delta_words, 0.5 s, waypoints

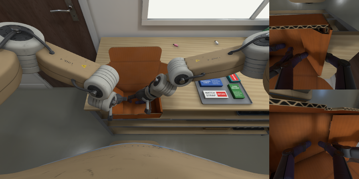R -2 558 265, -47 87 13, -88 -47 -1, 18, tips 0 -16 144, 0 19 146. L -94 538 270, 3 90 44, -100 4 -2, 36, tips 0 28 145, 0 -24 145. Base. Head 0 58. Camera 1401, 0 85 52, 100 0 0

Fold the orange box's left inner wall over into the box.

R right 2 down 10 near 1 tipaway 0 open 28t500473506i500500500 L left 7 down 15 away 1 tipaway 3 tipleft 3 close 28t500486497i500514497 B500500500
